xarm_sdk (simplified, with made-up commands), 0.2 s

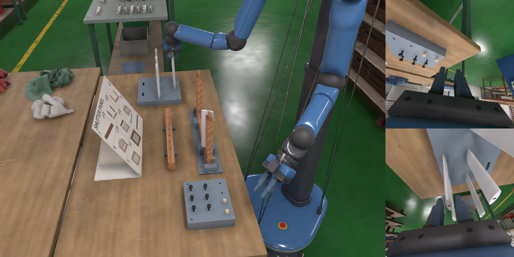R 359 -616 212, -17 -47 -87, 94 -34 0, 30. L 453 374 141, 66 7 -75, -10 99 0, 24. Base. Camera 986 1000 982, -34 -74 -59, -90 43 -2
right.set_servo_cartesian([359.0, -616.5, 212.1, 179.9, 30.0, 70.3])
right.set_gripper_position(270)
left.set_servo_cartesian([453.3, 374.4, 140.9, 180.0, 41.7, -174.0])
left.set_gripper_position(220)
base.move(0.0, 0.0, 0.0)

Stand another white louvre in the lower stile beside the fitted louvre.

right.set_servo_cartesian([358.9, -616.3, 212.1, 179.8, 30.0, 70.3])
right.set_gripper_position(0)
left.set_servo_cartesian([453.4, 374.6, 140.8, 180.0, 41.7, -174.0])
base.move(-0.1, -0.1, 0.0)
